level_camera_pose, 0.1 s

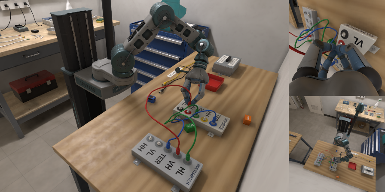R 223 505 662, -26 74 -62, 86 47 20, 6, tips 0 -16 154, 6 0 156, 0 9 157, -14 0 155. Base. Camera 583, 1 58 81, 100 -2 0
R556626415474574438586547520006t500500500i500500500m500500500r500500500 B500500500

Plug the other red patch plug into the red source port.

R555626415474574438586547520000t500523486i463500467m500461466r534500474
